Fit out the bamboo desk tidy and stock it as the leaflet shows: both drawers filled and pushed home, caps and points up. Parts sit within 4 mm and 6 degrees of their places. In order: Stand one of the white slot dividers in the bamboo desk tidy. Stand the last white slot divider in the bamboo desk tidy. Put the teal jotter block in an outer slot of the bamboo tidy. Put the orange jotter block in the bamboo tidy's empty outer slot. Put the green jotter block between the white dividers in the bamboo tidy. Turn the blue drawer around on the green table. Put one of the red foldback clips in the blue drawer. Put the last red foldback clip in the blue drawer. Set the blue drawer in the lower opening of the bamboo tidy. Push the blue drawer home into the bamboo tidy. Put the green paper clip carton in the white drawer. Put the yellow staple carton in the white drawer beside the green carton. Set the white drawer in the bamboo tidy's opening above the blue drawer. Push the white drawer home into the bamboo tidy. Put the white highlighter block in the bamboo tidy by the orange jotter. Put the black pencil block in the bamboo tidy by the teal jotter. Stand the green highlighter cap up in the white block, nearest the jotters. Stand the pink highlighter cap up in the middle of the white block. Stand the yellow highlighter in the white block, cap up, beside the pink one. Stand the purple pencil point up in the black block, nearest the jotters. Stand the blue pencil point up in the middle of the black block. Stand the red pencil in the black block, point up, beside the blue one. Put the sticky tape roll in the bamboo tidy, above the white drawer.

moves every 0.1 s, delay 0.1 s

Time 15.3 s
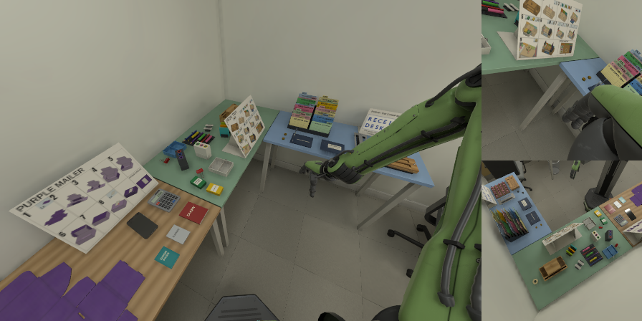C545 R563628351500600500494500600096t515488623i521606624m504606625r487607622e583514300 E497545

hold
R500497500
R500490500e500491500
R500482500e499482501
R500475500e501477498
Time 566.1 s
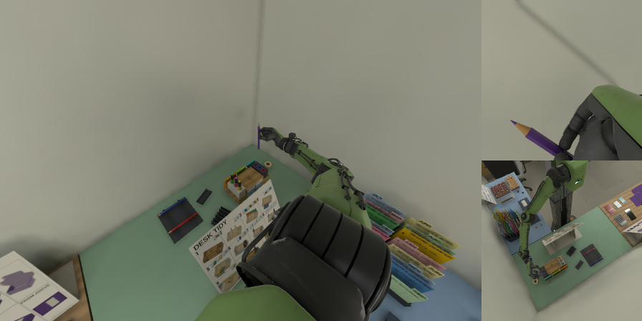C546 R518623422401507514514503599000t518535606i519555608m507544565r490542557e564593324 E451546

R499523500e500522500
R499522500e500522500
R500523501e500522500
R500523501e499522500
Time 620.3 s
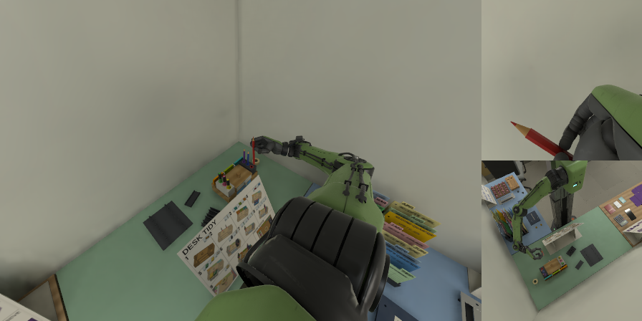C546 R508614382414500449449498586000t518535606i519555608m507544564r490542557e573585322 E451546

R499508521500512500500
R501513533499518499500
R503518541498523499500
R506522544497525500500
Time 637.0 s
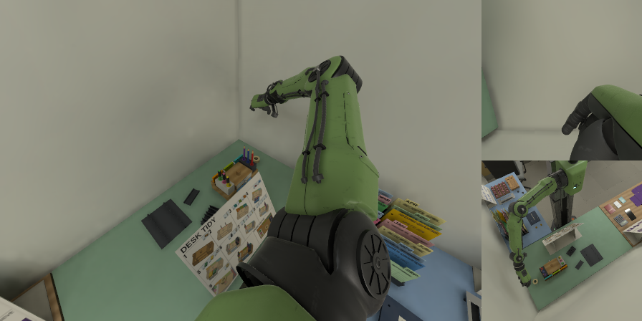C546 R522602443526577559408501539045t515506624i515588625m506544574r490540566e547532344 E451546

R500510500e501511500
R500513501e501515500
R500516501e501517500
R499520500e501519500
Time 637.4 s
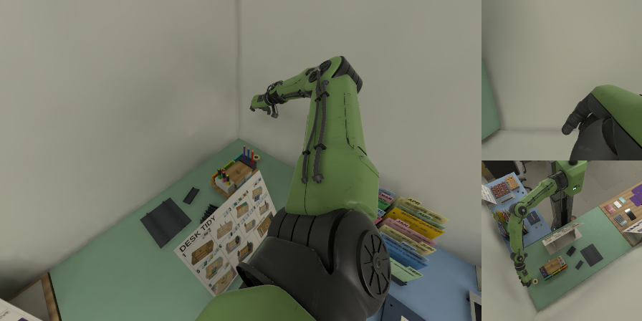C546 R522603443526577559408500539045t515506624i515588625m506544574r490540566e547532344 E451546

R499523500e500521500
R500526500e500523500
R500526500e500523500
R500524501e500522500
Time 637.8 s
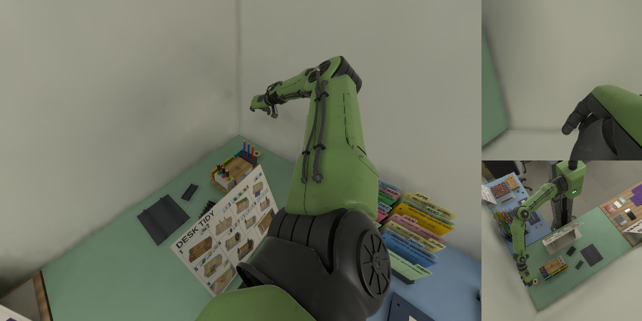C546 R522603443526577559408501540045t515506624i515588625m506544574r490540566e547532344 E451546

R500523501e500522500
R500522501e501522500
R499522501e501521500
R499522501e501521500
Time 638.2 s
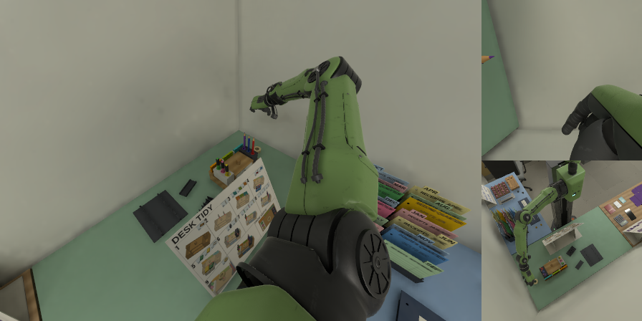C546 R522604443526577558408501540045t515506624i515588625m506544574r490540566e547532344 E451546

R500522501e501522500
R500522501e501522500
R500523501e501522500
R500523501e501522500
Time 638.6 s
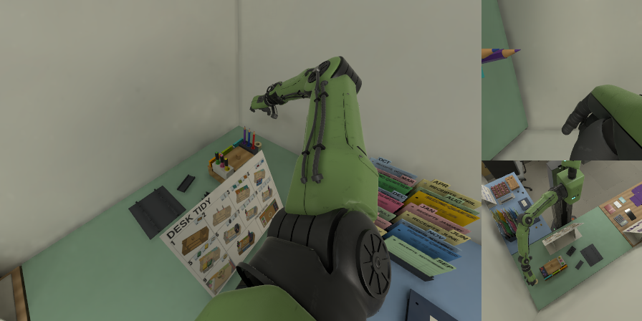C546 R522604443526577558408501540045t515506624i515588625m506544574r490540566e547532344 E451546

R499523501e501522500
R499523501e501522500
R500523501e501522500
R500523501e501522500
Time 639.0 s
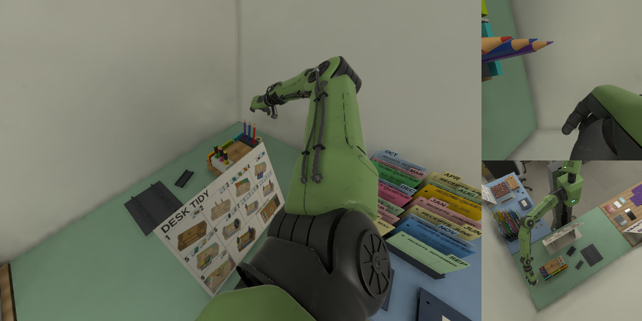C546 R522604443526577558408501540045t515506624i515588625m506544574r490540566e547532344 E451546

R500522501e501522500
R499522501e501522500
R499523501e501522500
R500524501e501522500
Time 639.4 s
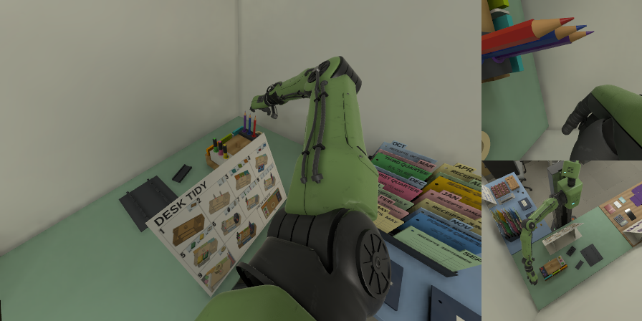C546 R522604443526577558408501540045t515506624i515588625m506544574r490540566e547534344 E451546

R500524501e501522500
R500522501e501522500
R500522501e501522500
R500522501e501522500
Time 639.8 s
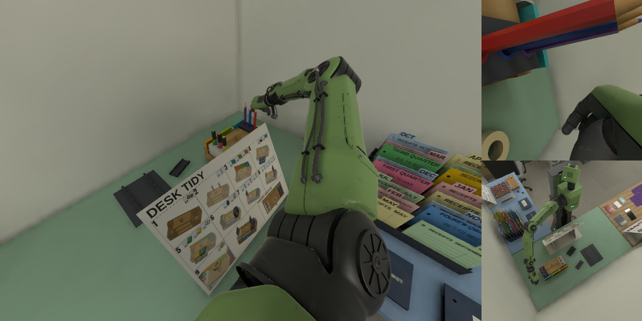C546 R522604443526577558408501540045t515506624i515588625m506544574r490540566e547532344 E451546

R499523501e501522500
R499522501e501522500
R500520501e502521499
R500515501e502520499
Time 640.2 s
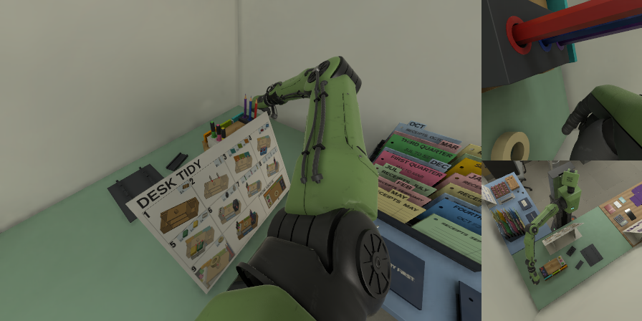C546 R522604443526577558408501540045t515506624i515588625m506544574r490540566e547532344 E451546

R500511500e502514499
R499508499e501508500
Re501504501
hold
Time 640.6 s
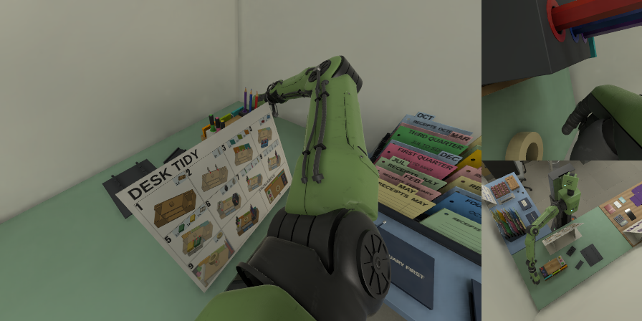C546 R522602443525577559408500539045t515506624i515588625m506544574r490540566e547532344 E451546

hold
R500500501501501499500
R499501502
hold
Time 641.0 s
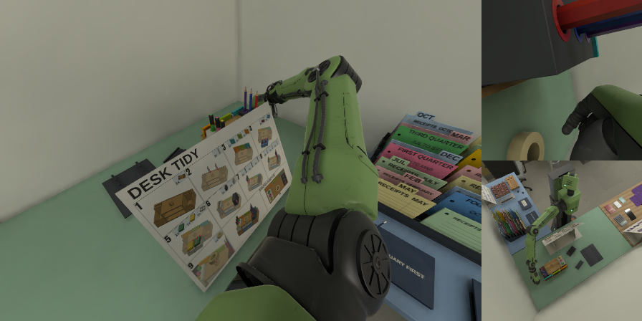C546 R522602444526576559408501540045t515506624i515588625m506544574r490540566e547532344 E451546

R499500501
hold
hold
hold
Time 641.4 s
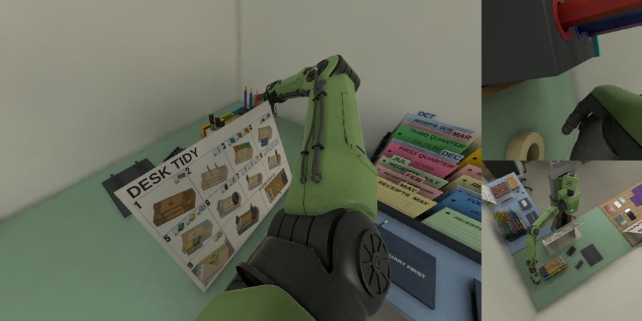C546 R522602444527576559408501540045t515506624i515588625m506544574r490540566e546532344 E451546

R500505499e500503500
R500513499e500512500
R500520500e500519500
R500522501e499522500
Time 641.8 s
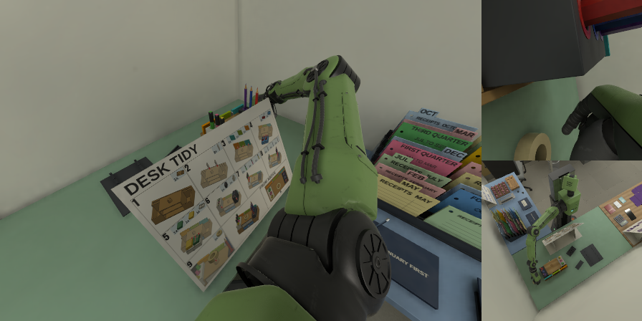C546 R522602444527576559408501540045t515506624i515588625m506544574r490540566e546531344 E451546

R500518501e499518500
R500510500e500510500
hold
hold
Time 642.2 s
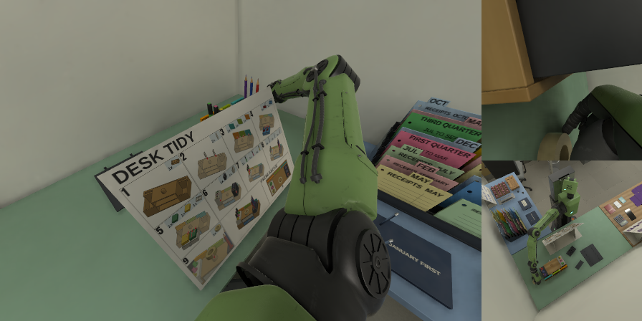C546 R522602444527576559408501540045t515506624i515588625m506544574r490540566e546532344 E451546

hold
hold
Rt500504500i500495500
Rt500505500
Ri500495500
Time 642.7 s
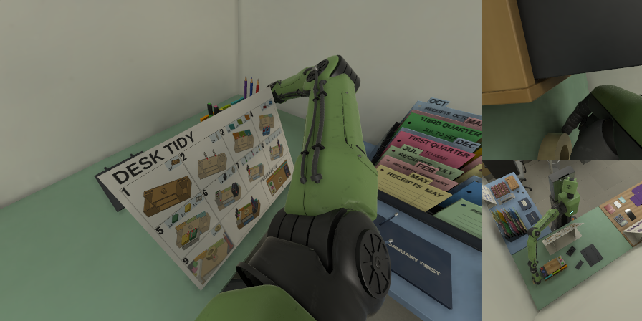C546 R522602444527576559408501540042t515507624i515586625m506544574r490540566e546532344 E451546

Rt500504500i500495500
Rt500504500i500495500
Ri500495500
Rt500503500i500495500
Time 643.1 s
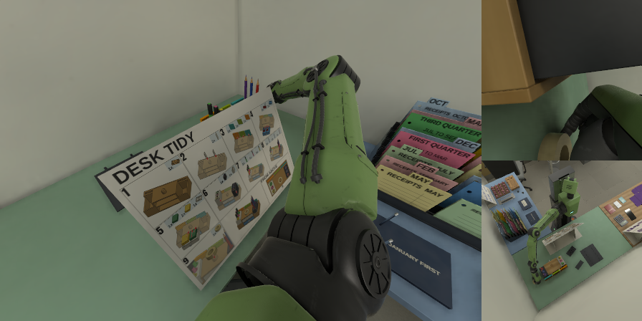C546 R522602444527576559408501540035t515512624i515580625m506544574r490540566e546532344 E451546

Rt500503500i500495500
Rt500504500i500495500
Rt500501500i500499500
Rt500507499i500493499m501500499r500500499
Rt501514498i501487498m501500497r500500497
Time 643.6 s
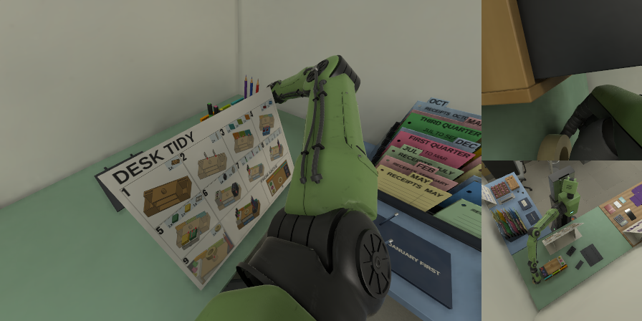C546 R522602444527576559408501540031t515514624i515576626m506544574r490540566e546532344 E451546

Rt501517497i502483496
Ri502483497m500500497r500500497
Rt501518497i502482496m500500497r500500497
Rm500500497r500500497
Rm500500497r500500497
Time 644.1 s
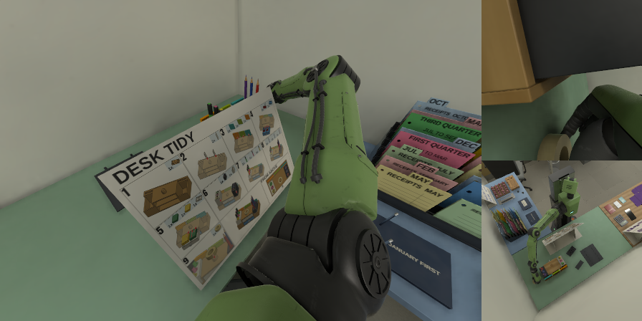C546 R522602444527576559408501540028t515516624i515575625m507544570r490540562e546532344 E451546

Rm500500497r500500497
R500497500e500497500
R500492500m500500497r500501498e500492500
R500487500e500487500
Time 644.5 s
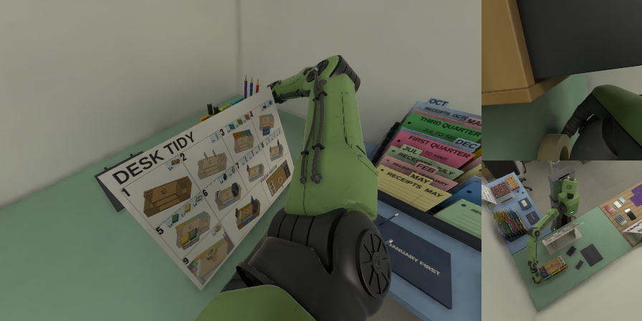C546 R522602444527576559408501540028t515516624i515575625m507544566r490540559e546532344 E451546

R499483499e500483500
R499479499m500501498r500501499e500480500
R500474499e501478500
R500473499e501477500
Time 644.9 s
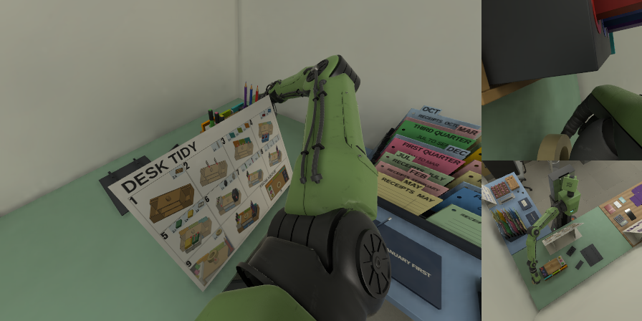C546 R521602444527576559408501540028t515516624i515575625m507544564r490541557e546532344 E451546

R500475499t500518497r499501499e500478500
R500477499500501499500e500478500
R500478499e500478500
R500478498e500479500
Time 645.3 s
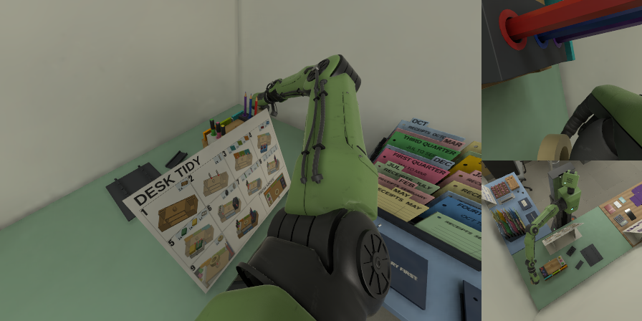C546 R522601444526576559408500540028t515516624i515575625m507545563r490543556e546532344 E451546

R500477498e500478500
R500475499e500478500
R500476499e500478500
R500477498e500478500
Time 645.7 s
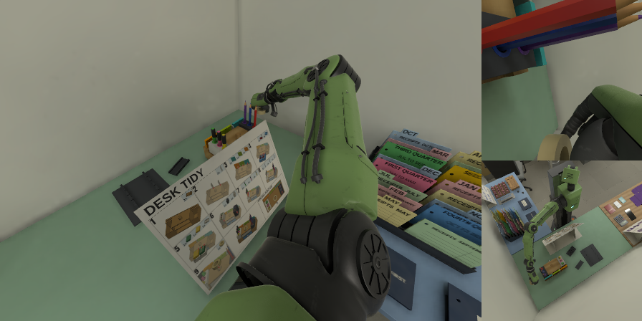C546 R522601444526576559408500540028t515516624i515575625m507545563r489543556e546532344 E451546

R500478498e500479500
R500477498e500478500
R500476499e500478500
R500476499e500478500
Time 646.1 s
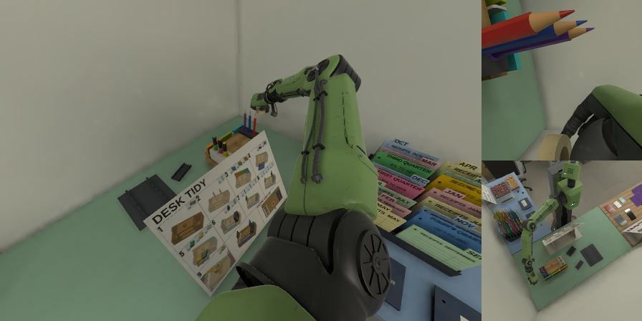C546 R522601444526576559408500540028t515516624i515575625m507545563r489543556e546532344 E451546

R500477498e500478500
R500477498e500478500
R500477499e500478500
R500479499e500478500
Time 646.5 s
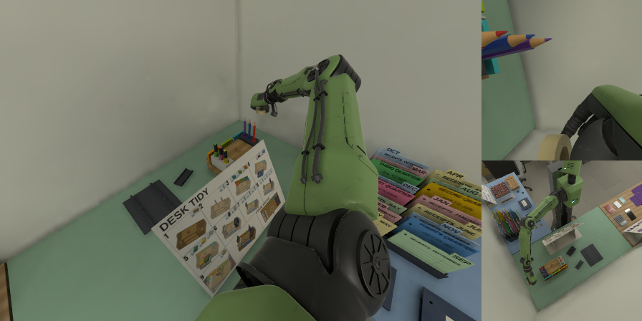C546 R522601444526576559408500540028t515516624i515575625m507545563r489543556e546532344 E451546

R499483498e499479500
R499488499e499485500
R500493500e500493500
hold
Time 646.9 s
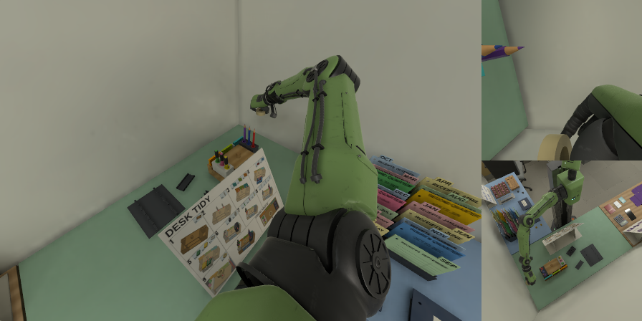C546 R522603444527576559409501541028t515516624i515575625m507545563r489543556e546532344 E451546

hold
hold
hold
R490494497500496500500
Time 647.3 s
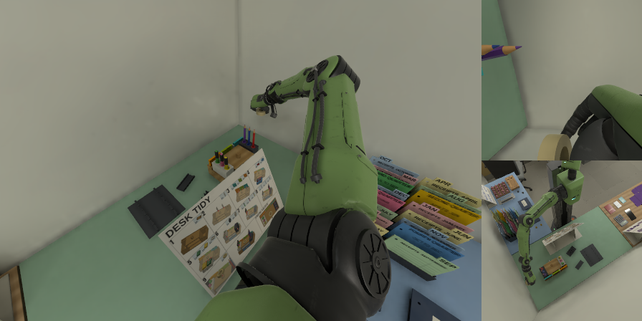C546 R522603444527576559409501541028t515516624i515575625m507545563r489543556e546532344 E451546

R478488493500492500500
R466482488500487500500t502518497
R458479481500483500500
R456478476500480500500
